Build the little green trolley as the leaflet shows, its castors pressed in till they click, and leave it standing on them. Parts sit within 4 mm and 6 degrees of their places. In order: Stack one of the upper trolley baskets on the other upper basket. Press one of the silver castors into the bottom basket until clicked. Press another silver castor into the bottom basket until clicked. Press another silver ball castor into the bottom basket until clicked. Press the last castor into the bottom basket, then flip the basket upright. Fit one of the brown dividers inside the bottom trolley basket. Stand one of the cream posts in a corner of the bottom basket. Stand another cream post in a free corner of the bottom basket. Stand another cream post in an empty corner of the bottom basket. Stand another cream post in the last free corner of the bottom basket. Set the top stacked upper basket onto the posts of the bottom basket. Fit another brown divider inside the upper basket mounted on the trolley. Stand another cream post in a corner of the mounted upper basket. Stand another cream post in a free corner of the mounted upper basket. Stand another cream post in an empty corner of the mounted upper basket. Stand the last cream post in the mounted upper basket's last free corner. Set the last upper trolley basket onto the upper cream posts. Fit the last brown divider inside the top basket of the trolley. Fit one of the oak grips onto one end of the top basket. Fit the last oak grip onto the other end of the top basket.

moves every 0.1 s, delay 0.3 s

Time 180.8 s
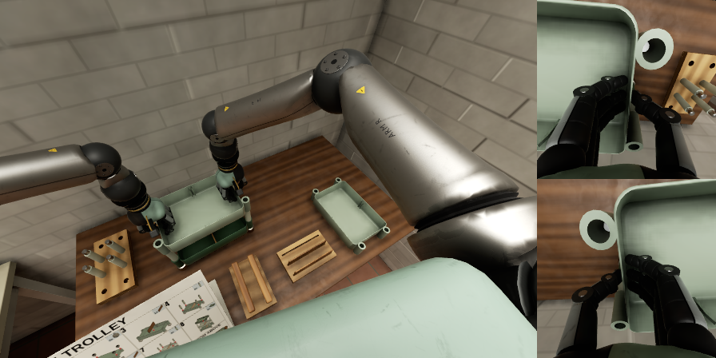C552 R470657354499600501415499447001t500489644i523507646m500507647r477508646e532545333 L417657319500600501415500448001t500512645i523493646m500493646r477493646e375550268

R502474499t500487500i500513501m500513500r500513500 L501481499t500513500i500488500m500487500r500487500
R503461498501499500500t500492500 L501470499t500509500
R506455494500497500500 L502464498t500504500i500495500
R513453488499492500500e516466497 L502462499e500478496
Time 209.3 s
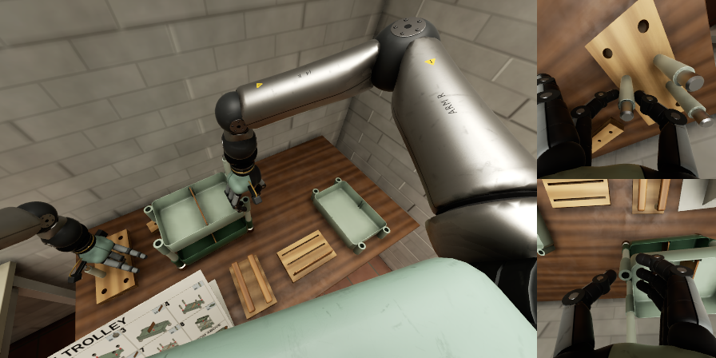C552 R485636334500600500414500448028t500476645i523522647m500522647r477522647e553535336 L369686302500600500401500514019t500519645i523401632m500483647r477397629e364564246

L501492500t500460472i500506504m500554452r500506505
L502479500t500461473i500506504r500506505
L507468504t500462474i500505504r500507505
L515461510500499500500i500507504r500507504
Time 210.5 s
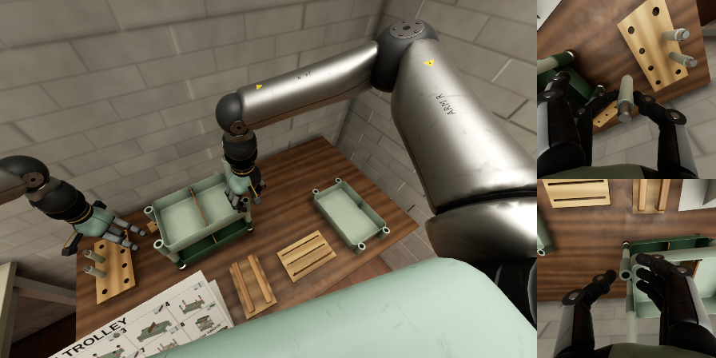C552 R485637334500600500414500448028t500476645i523522647m500522647r477522647e553536336 L383653314500600500401500512014t500516643i523419644m500484646r477419644e365549250

L525454518500499500500e518464521
L525456517e520465520
L525460518e521470520
L525466519500499500500e523474521
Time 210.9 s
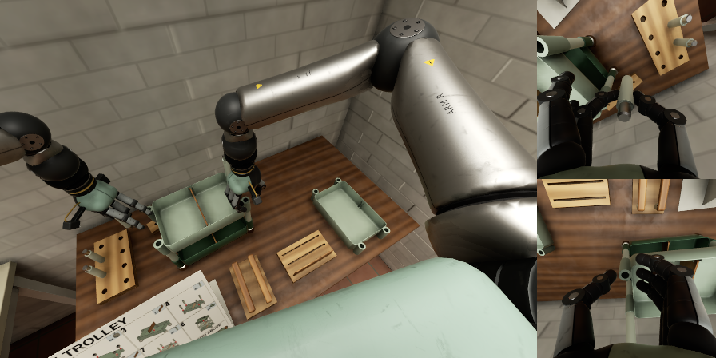C552 R485636334500600500414500448028t500476645i523522647m500522647r477522647e553535336 L394633322499600500401499511014t500516643i523422645m500484646r477419644e370535257

L521482515e521481519
L512504509e512496514
L505515502
hold
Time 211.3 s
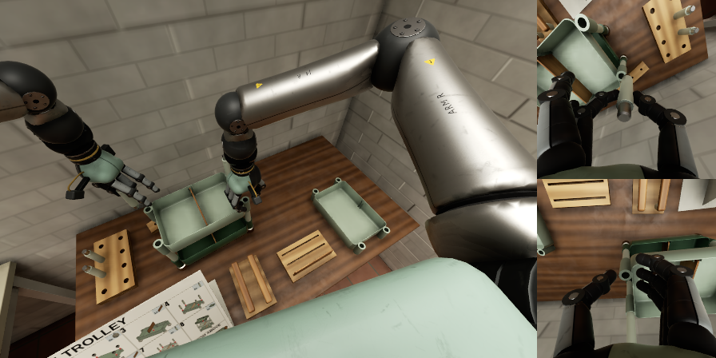C552 R485637334500600500414500448028t500476645i523522646m500522647r477522647e553536336 L405618331499600500400499510014t500516643i523422645m500484646r477419644e379523265

L500501499
hold
hold
L499506498500500498500
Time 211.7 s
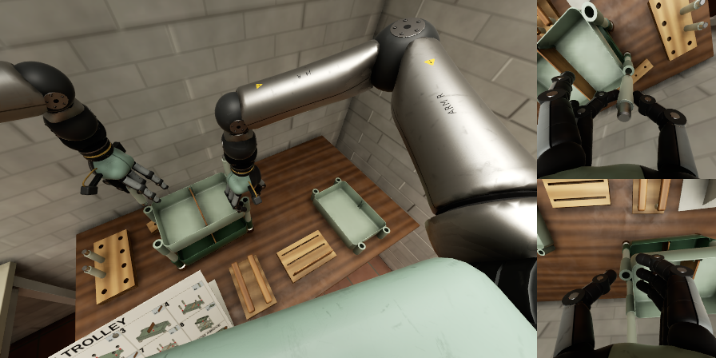C552 R485637334500600500414500448028t500476645i523522647m500522647r477522647e553536335 L406622332500600500400500510014t500516643i523422645m500484646r477419644e379525266

L496513496500500496500
L496514496500500496500
L498511498
L501509499
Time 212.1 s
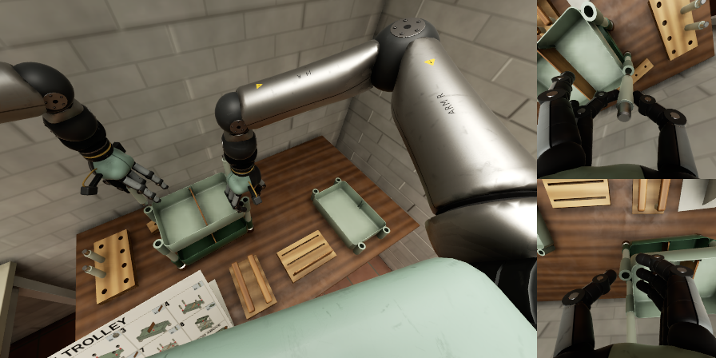C552 R485637334500600500414500448028t500476645i523522647m500522647r477522647e553536336 L405624331502600500401502510014t500516643i523422645m500484646r477419644e377527266

L502508499
L502508499
L502508499
L501508499
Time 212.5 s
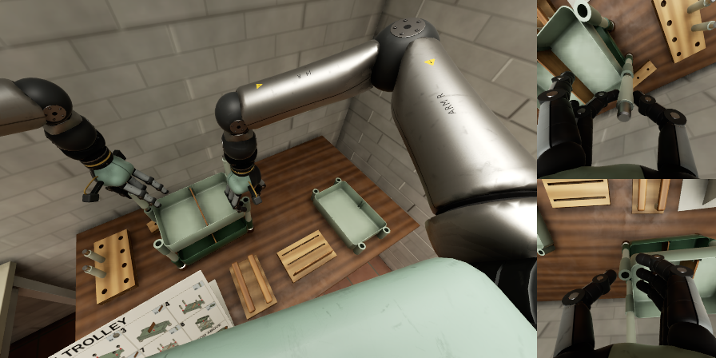C552 R485637334500600500414500448028t500476645i523522646m500522647r477522647e553536336 L404629331504600500401504510014t500516643i523422645m500484646r477419644e377530266

L501508499
hold
hold
L501502499
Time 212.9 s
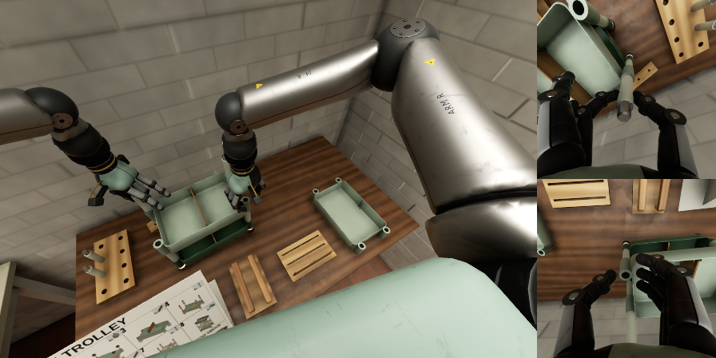C552 R485637334500600500414500448028t500476645i523522646m500522647r477522647e553536336 L404634331504600500401504510014t500516643i523422645m500484646r477419644e377532266

hold
Lt500470483m500547466r500501500
L501501499t500489496m500519493
Lt500501500m500501500r500499500
L501501499m500500501r500499500
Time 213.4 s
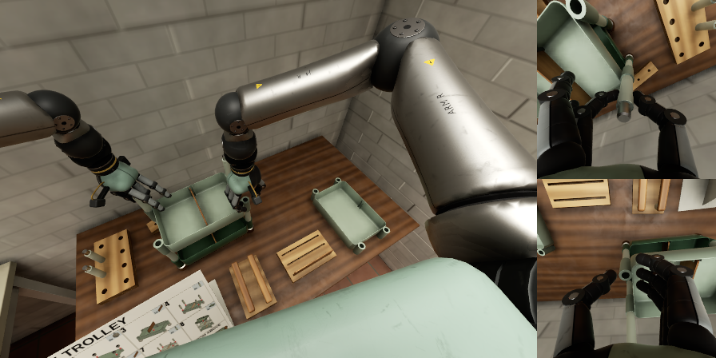C552 R485637334500600500414500448028t500476645i523522646m500522647r477522647e553536336 L404634331504600500401504510016t500517643i523422645m500483646r477421644e376532267

Lm500500499
Lt500500499m500500499
Lt500502500m500499499
L501498499t500508501i500492496m500494500r500493496
L501496499t500512501i500486492m500491500r500488493
L501487499t500509501i500486492m500493500r500484489
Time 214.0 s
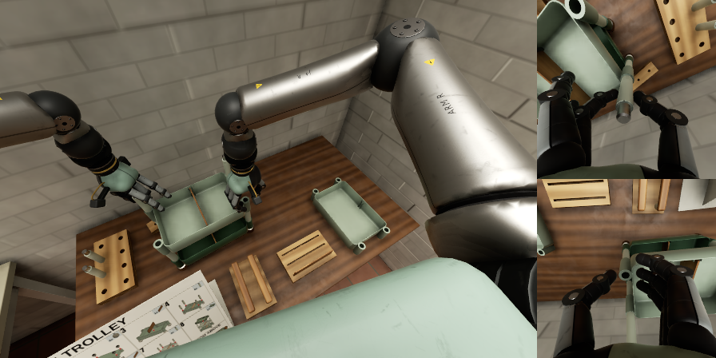C552 R485637334500600500414500448028t500476645i523522647m500522647r477522647e553536335 L404634331504600500401504510020t500519643i523422645m500481646r477419644e377532267

L501478497t500505501i500487491r500486490
L499481486i500488491m500499500e496490490
L497490473r500494495e489493481
L494505462500500501500
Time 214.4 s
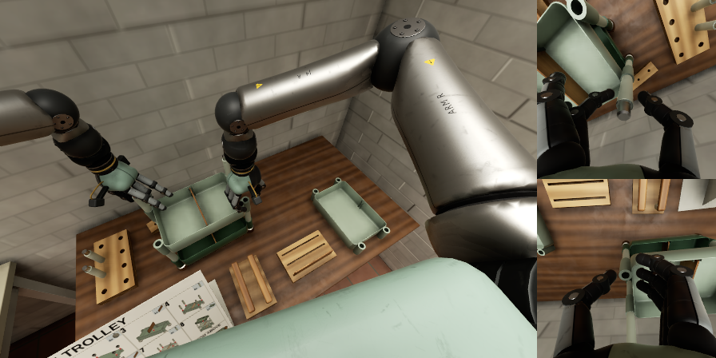C552 R485637334500600500414500448028t500476645i523522647m500522647r477522647e553535335 L404629331504600500401504510038t500528644i523407637m500473646r477404635e376530265

L492519459i500498498
L489526459500501501500r500498498
L486527460i500499499
L483528463
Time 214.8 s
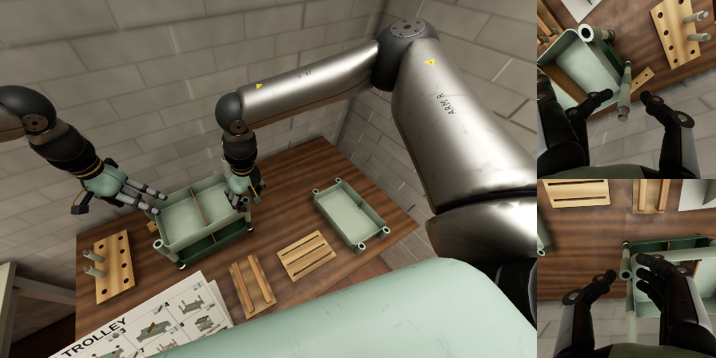C552 R485637334500600500414500448028t500476645i523522647m500522647r477522647e553536336 L402630319503600500401503510039t500529645i523399630m500473646r477399631e369531254

L479528467r500497497e487524473
L474529472500501501500e488528473
L469529477e491524475
L464530481500501501500e494522479
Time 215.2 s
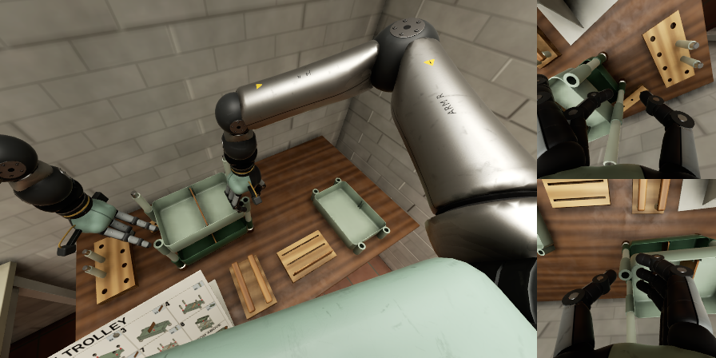C552 R485637334500600500414500448028t500476645i523522646m500522647r477522647e553536336 L394644300503600500401503511039t500529645i523398629m500473646r477399631e362540240

L462529488500501501500e496521485
L460527493
L460525497500500502500
Re498501500 L460524501500501502500e501513505
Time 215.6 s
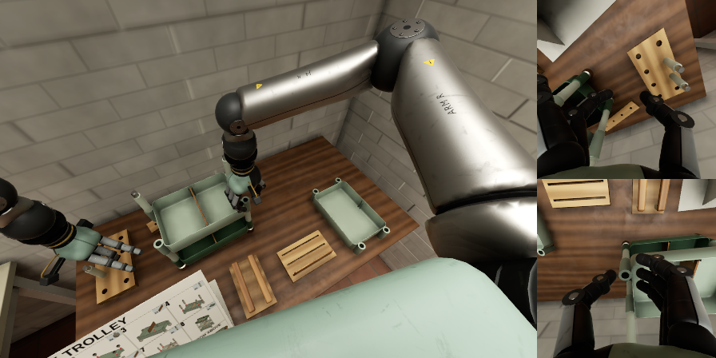C552 R485637335500600500414500448028t500476645i523522646m500522647r477522647e553536336 L380655293502600500401502513039t500529645i523398629m500473646r477399631e359550230

L462521504e502513508
L469517503
L478511503
L490505501
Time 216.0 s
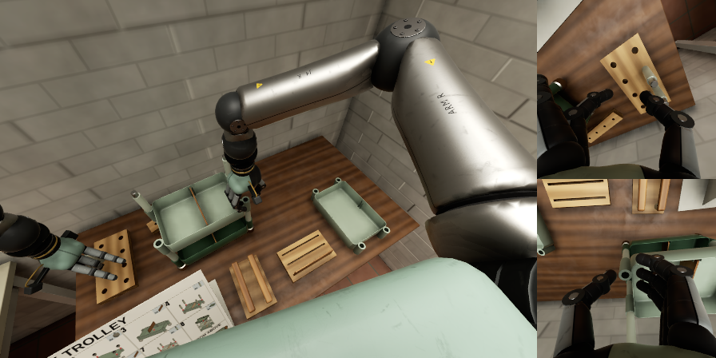C552 R485637335500600500414500448028t500476645i523522647m500522647r477522647e553536336 L362667292501600500401501514039t500529645i523398629m500473646r477399631e359555231

L498500499
hold
hold
L501508501500500501500t500498500m500501500r500498498
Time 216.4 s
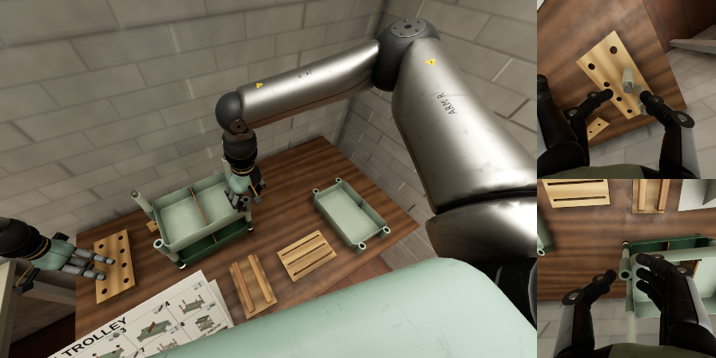C552 R486636334500600500414500448028t500476645i523522646m500522647r477522647e554536336 L354672293501600500401501514039t500529645i523398629m500473646r477399631e360556232

L501517501t500499500
L501523501t500490497i500502502m500514496r500499499
L500525500t500499500i500499500m500501500r500497498
L501522500t500497500i500500499m500503500
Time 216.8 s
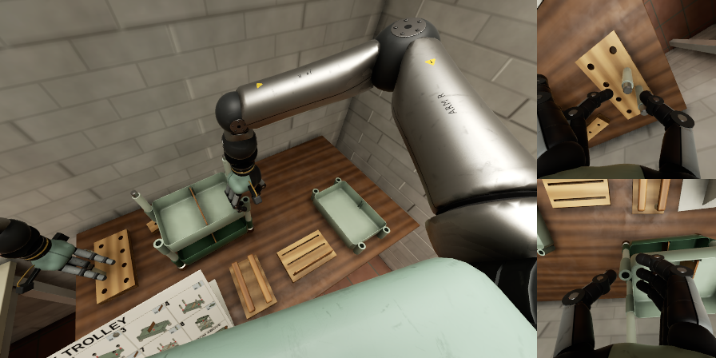C552 R485636335500600500414500448028t500476645i523522646m500522647r477522647e553536336 L354674294500600500401500514038t500528645i523398629m500473646r477400631e360558234

L501515499t500502501m500496502
L501507499501500501500i500499499
L501501499i500496496
Li500496496
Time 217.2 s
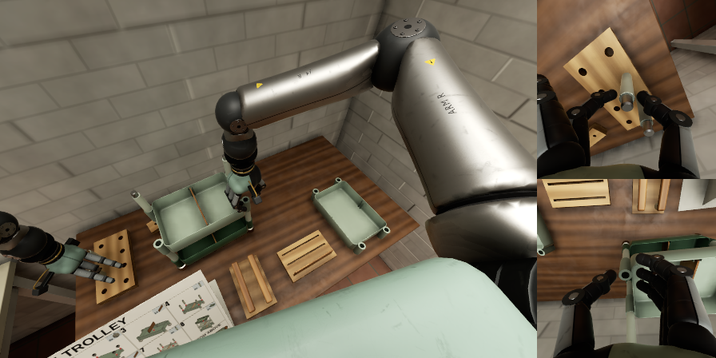C552 R485636334500600500414500448028t500476645i523522647m500522647r477522647e553536336 L354685294500600500401500514029t500525644i523399630m500478646r477398630e361563238

hold
Lt500499500i500498498m500501500
Lt500496500m500505500
L501500499i500497497
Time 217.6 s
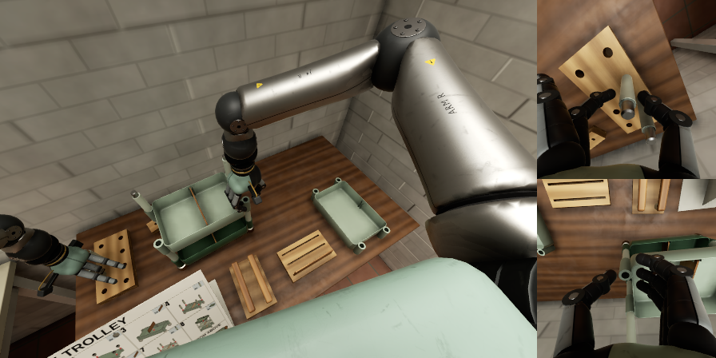C552 R485636335500600500414500448028t500476645i523522647m500522647r477522647e553536336 L354686294499600500401499514031t500525645i523400632m500477646r477397629e361563238

Lt500496500m500505500
Lt500496500m500505500
Lt500496500m500505500
Lt500496500m500505500
Lt500492497i500497497m500512495r500501501
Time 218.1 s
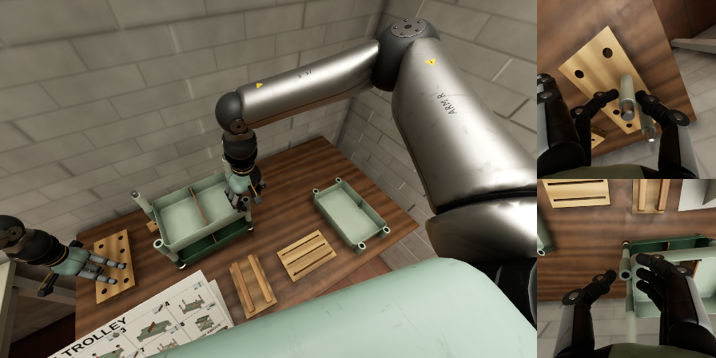C552 R485636335500600500414500448028t500476645i523522646m500522647r477522647e553536336 L354686294499600500401499514021t500521645i523401632m500482646r477397629e361563238

Lt500476489i500499499m500536479r500505505
Lt500463477i500502502m500551458r500506505
R502499498 L501497500t500460473i500505504m500553452r500506505
R508499492 L501486500t500460473i500506504m500553452r500506505
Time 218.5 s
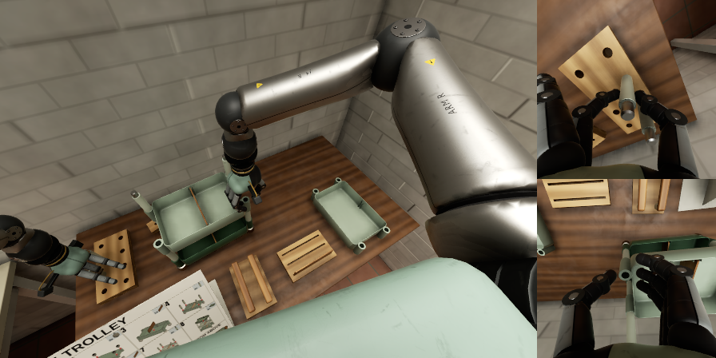C552 R485636334500600500414500448028t500476645i523522646m500522647r477522647e553536336 L354686294499600500401499514016t500519644i523402633m500485646r477399630e361563238

R515499486 L501472499t500461474i500505504r500506505
R522499478e516498500 L502459498i500505503r500507505
R527499472e518497499 L503450499i500506504
R530499469e521499499 L505446500
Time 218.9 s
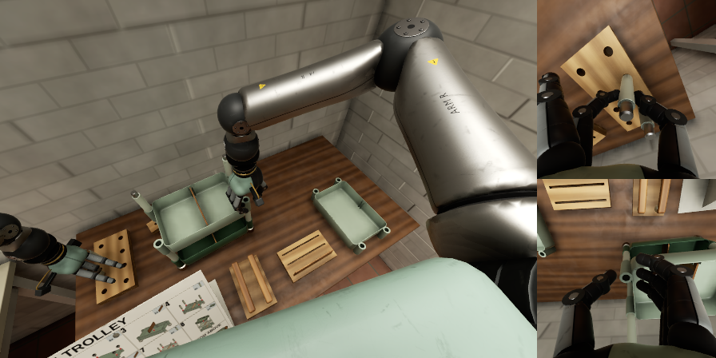C552 R488636331500600500414500448028t500476645i523522646m500522647r477522647e556536336 L354681294499600500401499514014t500517643i523408638m500485646r477406636e361561235

R531499468e520499498 L507446501i500504502r500503502
R530500470 L512448503
R528500472 L518449506e501482500
R522500478 L526453509i500504502
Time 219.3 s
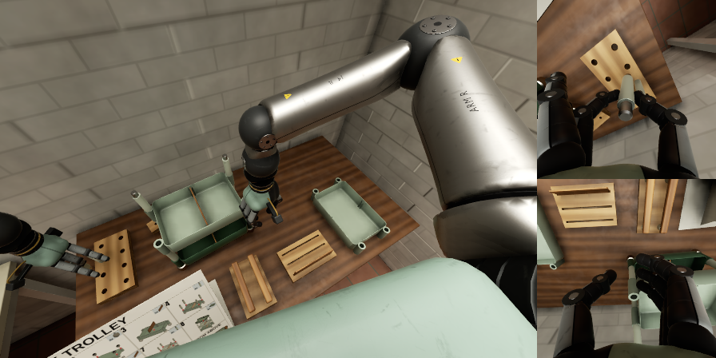C552 R500636319500600501414500448028t500476645i523522646m500522647r477522647e565534335 L355659294499600501401499514014t500517643i523414642m500485646r477411640e358552228

R516500484 L532458511e503482512
R509500491 L537465512e505479518
R504499497 L542470515499499499500i500503501e507475523
L545477516e509480528
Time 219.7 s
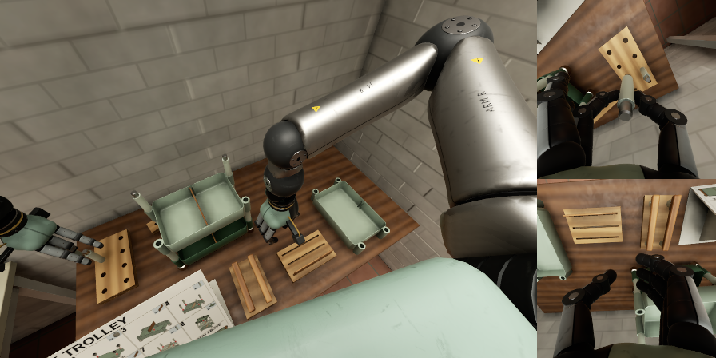C552 R510637309500600501414500448028t500476645i523522646m500522647r477522647e571535335 L365638298499600501401499514014t500517643i523418643m500485646r477413641e359545228

L547483517e511481531
L550487517500500500500t500462475i500502501e514480534
L551489517e516483535
L550490517e518488536
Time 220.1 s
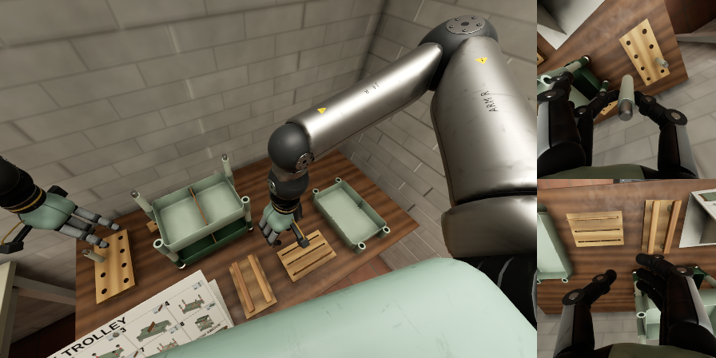C552 R510636309500600500414500448028t500476645i523522647m500522647r477522647e572535335 L384628305499600500401499513014t500517643i523421644m500485646r477413641e362535239

L552490518e522483537
L551491518500499500500e526481538
L550491518e527486536
L550491518e527491534
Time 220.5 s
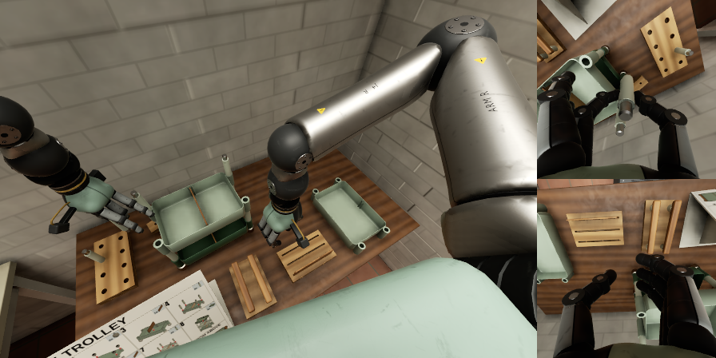C552 R510636309500600500414500448028t500476645i523522646m500522647r477522647e571535335 L409623315499600500401499512014t500517643i523423645m500485646r477413641e370528254

L550491517e529493533
L550491517501499499500e532494532
L551491517
L550491518
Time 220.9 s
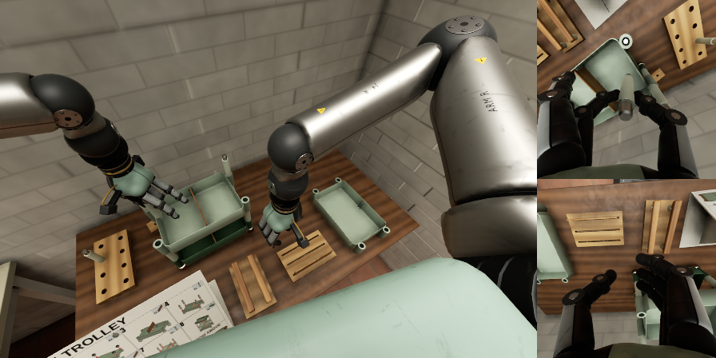C552 R510636309500600500414500448028t500476645i523522647m500522647r477522647e571535334 L428620322499600500401499512014t500517643i523423645m500485646r477413641e382523270

L550491518500500500500e544487527
L549491517e546485523
L549490517e544493521
L549491517e544499520
